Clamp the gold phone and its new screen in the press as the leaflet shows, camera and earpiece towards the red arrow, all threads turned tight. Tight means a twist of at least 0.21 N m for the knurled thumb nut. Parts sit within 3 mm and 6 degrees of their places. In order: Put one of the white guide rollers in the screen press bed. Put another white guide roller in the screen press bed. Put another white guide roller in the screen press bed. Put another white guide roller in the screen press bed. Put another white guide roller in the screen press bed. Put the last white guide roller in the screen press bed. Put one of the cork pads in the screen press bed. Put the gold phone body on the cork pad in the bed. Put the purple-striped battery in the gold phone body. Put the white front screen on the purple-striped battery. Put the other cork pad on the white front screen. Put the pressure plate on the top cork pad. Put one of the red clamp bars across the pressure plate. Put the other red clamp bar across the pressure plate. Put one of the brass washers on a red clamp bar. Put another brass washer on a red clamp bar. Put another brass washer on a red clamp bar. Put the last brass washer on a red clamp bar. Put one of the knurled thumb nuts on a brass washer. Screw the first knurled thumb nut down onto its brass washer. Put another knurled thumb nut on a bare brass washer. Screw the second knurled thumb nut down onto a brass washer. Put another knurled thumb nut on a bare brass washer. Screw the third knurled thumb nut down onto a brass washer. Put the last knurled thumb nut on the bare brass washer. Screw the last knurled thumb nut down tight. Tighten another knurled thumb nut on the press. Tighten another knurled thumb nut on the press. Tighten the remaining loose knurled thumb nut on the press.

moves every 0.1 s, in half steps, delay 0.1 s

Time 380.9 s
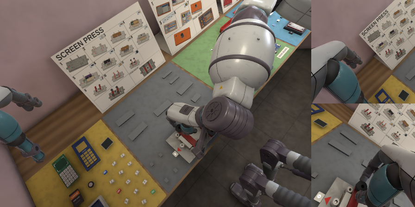C561 R507644303501600499429501571011t521537653i526579655m509556578e578573386 L421580283500600500543500410119t521514652i530370654m506370654e497554173

R500500500500510500500
R500498500500510500500
R500500502500510500500t509530490i502473490
R500500502500508500500
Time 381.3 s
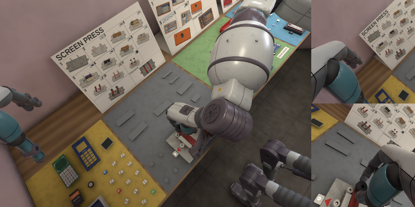C561 R507644303500600499434501575011t521537653i525579655m509556578e577574385 L421580283500600500543500410119t521514652i530370654m506370654e497554173

R500498502500508500500
R500498502500514500500
R500500502500520498500i504474491
R500500500502518498500
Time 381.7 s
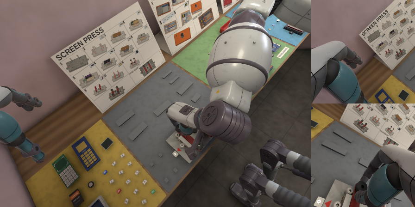C561 R507644303500600498441502581011t522536653i523579654m509556578e575575383 L421580283500600500543500410119t521514652i530370654m506370654e497554173

R502498500502510500500
hold
hold
R500500502
Rt506521493i503481494
